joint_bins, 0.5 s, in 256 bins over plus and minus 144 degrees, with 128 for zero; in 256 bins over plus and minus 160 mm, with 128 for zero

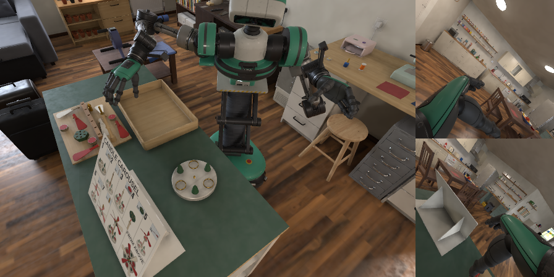R joints 64 111 -40 124 65 -57 51, 466 -480 322, 33 -19 -92, 86 -34 38, 96, tips 15 -12 123, 21 106 124, 4 106 125, -13 107 122, -28 104 102. L joints 41 25 -12 135 -5 -78 111, 560 199 415, 88 -47 -9, -48 -87 -11, 96, tips 15 12 123, 21 -106 124, 4 -106 125, -13 -107 122, -28 -104 102. Torso joints 225. Base. Camera 1104 -159 834, -67 -2 -74, -5 100 2

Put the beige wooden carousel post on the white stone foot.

128 128 128 128 128 128 128 255 128 128 128 128 128 128 128 128 128 128 128 128 128 128 128 128 128 128 128 128 128 128 255 128 128 128 128 128 128 128 128 128 128 128 128 128 128 128 128 124 124 128
